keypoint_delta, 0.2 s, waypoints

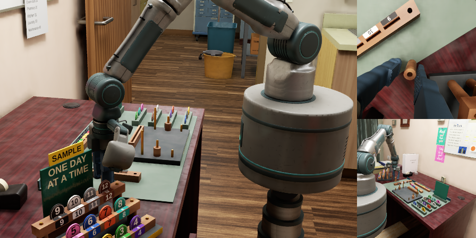R -169 567 1047, -1 100 0, 54 0 -84, 32. Base. Camera 616, 1 35 94, 100 -3 0

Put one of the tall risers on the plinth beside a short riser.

R500505501500499500500499500 B500500500
